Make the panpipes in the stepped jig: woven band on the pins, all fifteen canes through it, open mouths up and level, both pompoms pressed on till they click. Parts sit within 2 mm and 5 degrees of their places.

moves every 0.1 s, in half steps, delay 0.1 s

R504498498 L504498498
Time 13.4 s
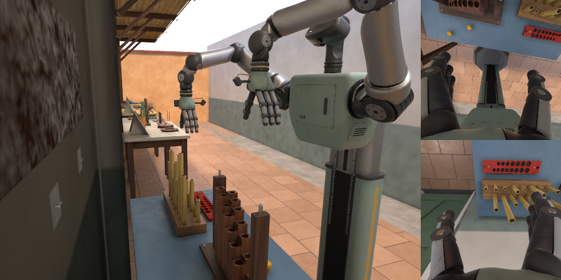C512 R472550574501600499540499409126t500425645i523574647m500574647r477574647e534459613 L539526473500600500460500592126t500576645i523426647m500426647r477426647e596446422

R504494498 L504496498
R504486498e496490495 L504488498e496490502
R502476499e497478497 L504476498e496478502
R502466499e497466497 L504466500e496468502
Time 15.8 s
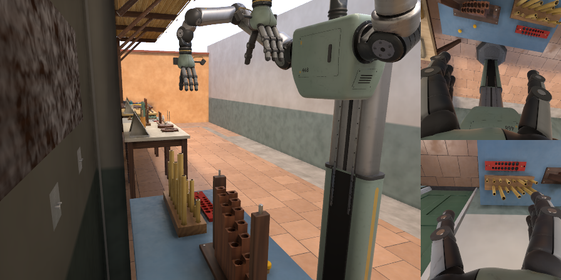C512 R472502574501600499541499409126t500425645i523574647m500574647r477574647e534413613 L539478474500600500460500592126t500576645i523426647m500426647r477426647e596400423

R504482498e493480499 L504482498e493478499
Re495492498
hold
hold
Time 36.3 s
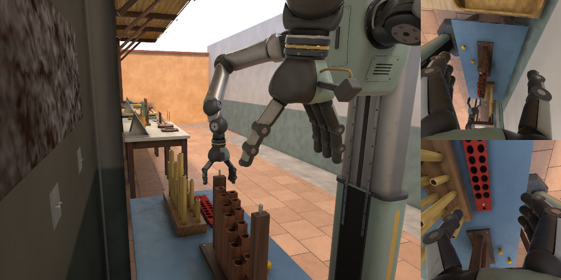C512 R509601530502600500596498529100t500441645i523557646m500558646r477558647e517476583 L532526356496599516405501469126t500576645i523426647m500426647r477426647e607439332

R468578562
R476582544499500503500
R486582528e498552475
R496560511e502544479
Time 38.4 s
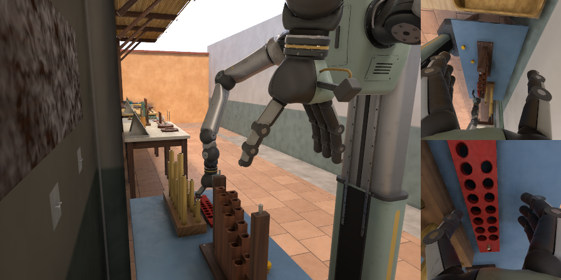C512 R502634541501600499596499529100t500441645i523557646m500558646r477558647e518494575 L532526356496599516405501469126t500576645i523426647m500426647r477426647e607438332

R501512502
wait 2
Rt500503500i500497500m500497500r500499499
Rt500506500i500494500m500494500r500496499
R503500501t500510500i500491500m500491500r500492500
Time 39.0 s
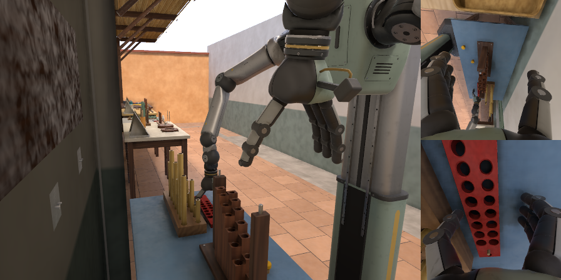C512 R502636541501600499596499529097t500442645i523556646m500556646r477557647e518497573 L532526356496599516405501470126t500576645i523426647m500426647r477426647e607438332

Rt500511500i500489500m500489500r500490500
Ri500488500m500489500r500489500
Rt500494500i500488500m500488500r500489500
Ri500488500m500488500r500489500
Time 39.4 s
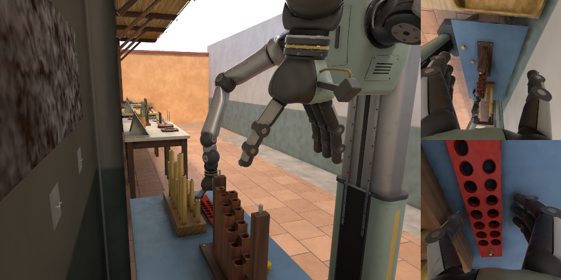C512 R502637541501600499596499529075t500450645i523542646m500543646r477544646e518497573 L532526356496599516405501469126t500576645i523426647m500426647r477426647e607438332

Ri500495500m500495500r500489500
Ri500495500m500495500r500495500
Rm500496500r500495500
Rt500515500i500496500r500498500
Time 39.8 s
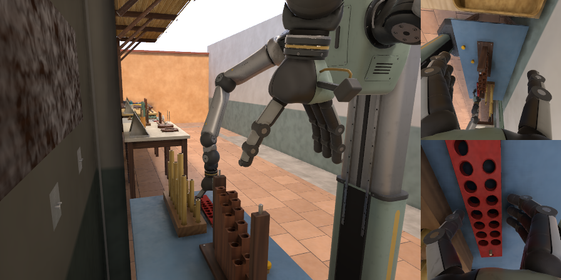C512 R502637541501600499596499529075t500443645i523535646m500536646r477536646e518497573 L532526356496599516405501470126t500576645i523426647m500426647r477426647e607438332

Rt500508500i500499500m500499500r500499500
Rt500509500m500499500r500499500
Rt500507500
Rt500513499i500495499m500495499r500494499
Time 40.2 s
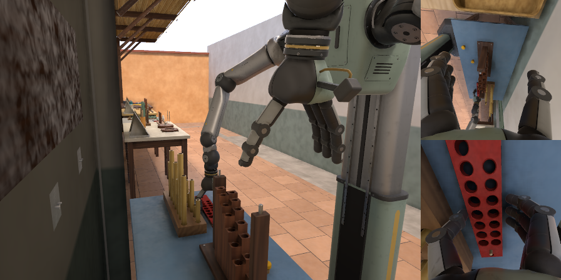C512 R502637541501600499596499529064t500451645i523533646m500533646r477534646e518497573 L532526356496599516405501470126t500576645i523426647m500426647r477426647e607438332

Rt500524497i500488498m500488498r500488498
Rt500532493i500483497m500484497r500484497
Rt500528494i500486497m500485497r500485497
R500496500t500529493i500483496m500482496r500482496
R500486500t500526494i500485497m500484497r500484497
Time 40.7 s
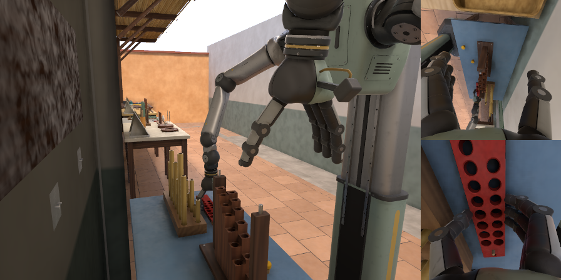C512 R502637541501600499596499529053t500459645i523530646m500530646r477531646e518497573 L532526356496599516405501470126t500576645i523426647m500426647r477426647e607438332

R502470499t500523495i500486497m500486497r500486497
R506446493t500521496i500488498m500487498r500487498
R511424484t500520497i500489498m500488498r500488498
R517416464t500519497m500489498r500489498
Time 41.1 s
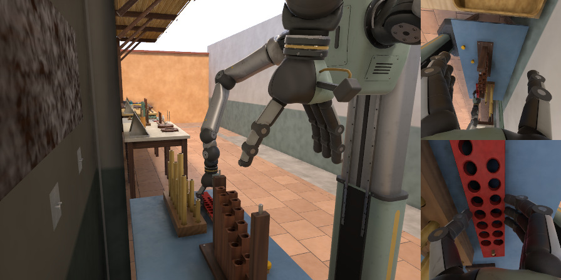C512 R502630541501600499596499529053t500459645i523529646m500530646r477530646e519493577 L532526356496599516405501470126t500576645i523426647m500426647r477426647e607438332

R527420447t500517498i500490498
R532424433m500490498r500490498e485472496
R532428429t500516498i500491498
R534430428
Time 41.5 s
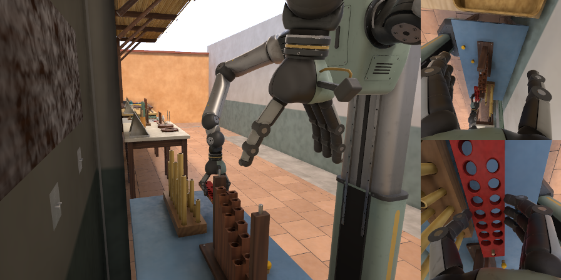C512 R507613530501600499596500529054t500458645i523529646m500530647r477530647e518484581 L532526356496599516405501469126t500576645i523426647m500426647r477426647e607438332

R536430427
R536428427500498500500
R536430429
R535430430e459482448
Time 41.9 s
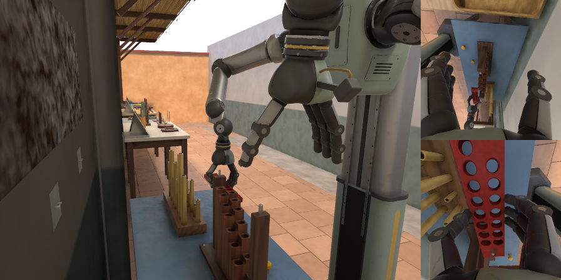C512 R515597514501600499596500530054t500458645i523529646m500530647r477530647e514481576 L532526356496599516405501470126t500576645i523426647m500426647r477426647e607438332

R534430428e457484438
R534428428e459484431
R536428427e459482426
R534430428499498498500e459466413
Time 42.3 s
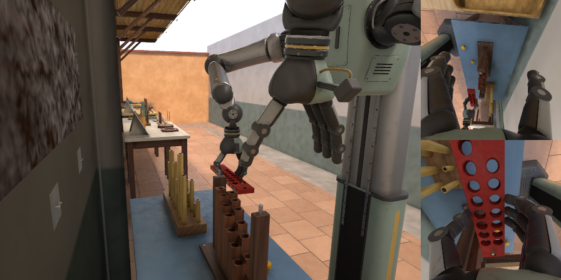C512 R523580497501600499595500530054t500458645i523529646m500530647r477530647e503477560 L532526355496599516405501469126t500576645i523426647m500426647r477426647e607438332

R536430427e456436395
R534432428e463426387
R530434423e474428391
R520440417e486434395 Le494500501
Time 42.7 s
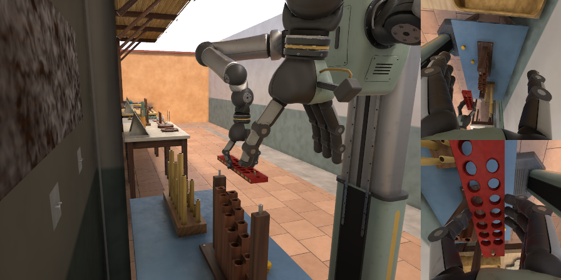C512 R529567483501600499595499531054t500458645i523529646m500529647r477530647e497466543 L532526356496599516405501470126t500576645i523426647m500426647r477426647e607439332

R510448413e497450403
R496460408e502464411 Le496494502
R484470404e510456413
R473482405499498498500e513462420
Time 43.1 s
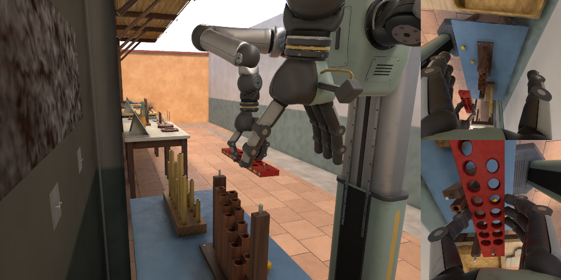C512 R531556464501600500595499531054t500458645i523529646m500529647r477530647e495455521 L532526355496599517405501469126t500576645i523426647m500426647r477426647e607439332

R467492405
R463496407
R466500412
R471508430
